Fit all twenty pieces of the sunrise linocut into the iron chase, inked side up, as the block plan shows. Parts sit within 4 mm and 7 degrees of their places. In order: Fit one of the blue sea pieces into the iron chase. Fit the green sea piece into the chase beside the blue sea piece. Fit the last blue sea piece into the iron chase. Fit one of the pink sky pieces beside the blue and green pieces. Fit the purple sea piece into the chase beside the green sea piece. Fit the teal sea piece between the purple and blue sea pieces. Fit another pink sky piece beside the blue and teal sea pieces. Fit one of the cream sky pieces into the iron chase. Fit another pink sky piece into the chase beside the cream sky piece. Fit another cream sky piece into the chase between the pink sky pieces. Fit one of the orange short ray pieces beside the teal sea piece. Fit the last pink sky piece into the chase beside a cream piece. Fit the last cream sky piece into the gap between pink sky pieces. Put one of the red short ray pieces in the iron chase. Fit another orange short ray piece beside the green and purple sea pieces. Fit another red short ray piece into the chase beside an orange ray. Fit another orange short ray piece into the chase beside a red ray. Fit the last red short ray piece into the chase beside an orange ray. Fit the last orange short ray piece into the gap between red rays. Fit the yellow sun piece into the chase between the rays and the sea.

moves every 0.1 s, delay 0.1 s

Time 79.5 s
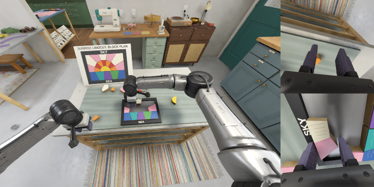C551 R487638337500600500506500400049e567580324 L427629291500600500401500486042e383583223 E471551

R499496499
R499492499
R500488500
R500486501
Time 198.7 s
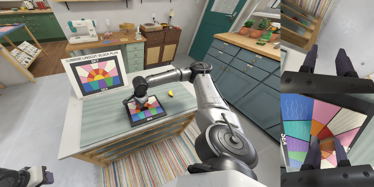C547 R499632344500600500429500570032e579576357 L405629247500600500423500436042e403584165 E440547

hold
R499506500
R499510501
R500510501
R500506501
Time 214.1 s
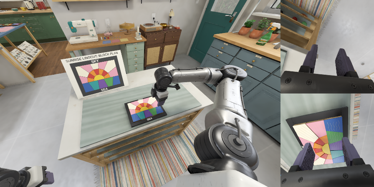C547 R529616342500600500534500406067e611574342 L405629247500600500423500436042e403583165 E440547

R547495505
R547499505
R546503504e534503456
R542504504500500500500e528505459
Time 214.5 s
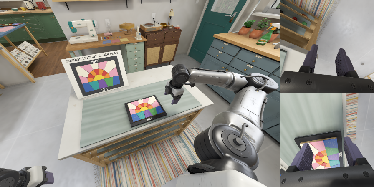C547 R549614344500600500534500406070e628574325 L405629247500600500423500436042e403583165 E440547

R537504504e522504464
R529503503e514502473
R522503502
R514503502
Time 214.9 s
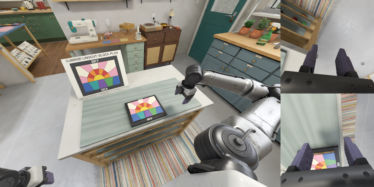C547 R565616345500600500534500406070e638575309 L405629247500600500423500436042e403584165 E440547

R509503501
hold
R502501500
hold
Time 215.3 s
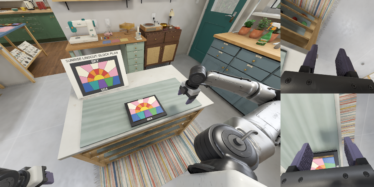C547 R570616346500600500534500406070e640575305 L405629247500600500423500436042e403583165 E440547

hold
hold
hold
hold
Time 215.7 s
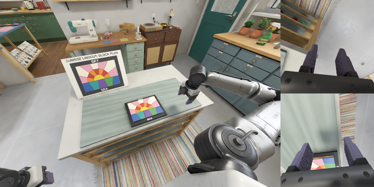C547 R570617346500600500534500406070e640575305 L405629247500600500423500436042e403583165 E440547

hold
hold
hold
hold
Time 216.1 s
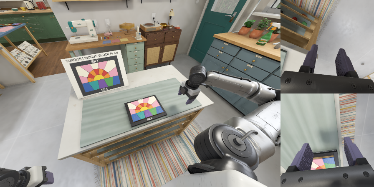C547 R570617346500600500534500406070e640575305 L405629247500600500423500436042e403583165 E440547

done
